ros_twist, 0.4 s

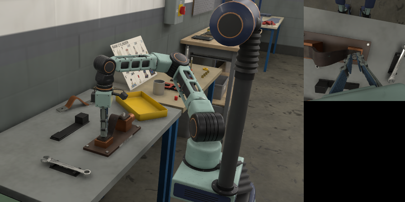R 441 30 76, -1 0 -100, -36 93 0, 18. Base. Camera -143 1113 704, 31 -88 -37, -93 -36 7

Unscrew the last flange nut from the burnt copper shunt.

twist: {linear: {x: 0.001, y: -0.001, z: 0.001}, angular: {x: 0.00, y: 0.01, z: 0.00}}
gripper: {position: 0.031}
cmd_vel: {linear: {x: 0.000, y: 0.000}, angular: {z: 0.000}}
